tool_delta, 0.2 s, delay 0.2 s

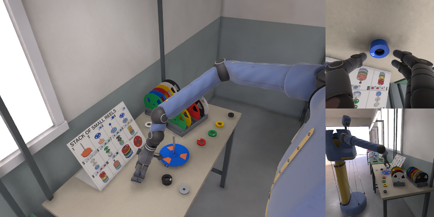R -181 996 819, -44 89 -10, 0 -11 -99, 70, tips 0 -47 177, 15 45 178, -15 45 178. Base. Camera 1040, -3 58 81, 100 4 0

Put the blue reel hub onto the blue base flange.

R507498514500500500501t500499500i500500500m500500500 B500500500
